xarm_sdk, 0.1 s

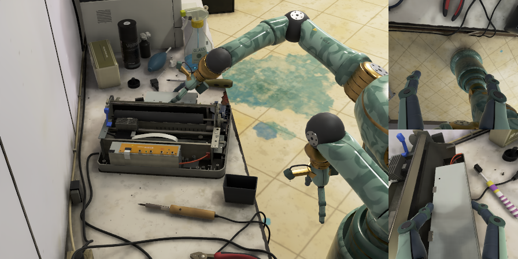R 571 -313 826, 74 -8 -67, -23 -96 -15, 48, tips 0 -32 97, 0 27 97. L 330 211 927, 0 0 -100, 0 -100 0, 83, tips 0 50 96, 0 -49 97. Camera 616 927 1716, -6 -77 -63, -99 11 -4
right.set_servo_cartesian([571.1, -312.6, 825.8, -167.7, -47.1, -22.5])
right.set_gripper_position(491)
right.move_thumb(0.0, -31.7, 96.8)
right.move_index(0.0, 27.2, 96.9)
left.set_servo_cartesian([329.7, 210.9, 926.6, 180.0, -0.2, 0.1])
left.set_gripper_position(850)
left.move_thumb(0.0, 49.7, 96.4)
left.move_index(0.0, -49.3, 96.7)

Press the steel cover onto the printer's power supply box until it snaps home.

right.set_servo_cartesian([571.8, -308.8, 820.9, -167.7, -47.1, -22.5])
right.set_gripper_position(338)
right.move_thumb(0.0, -24.8, 96.6)
right.move_index(0.0, 17.2, 95.9)
left.set_servo_cartesian([329.5, 210.7, 926.7, 180.0, -0.2, 0.1])
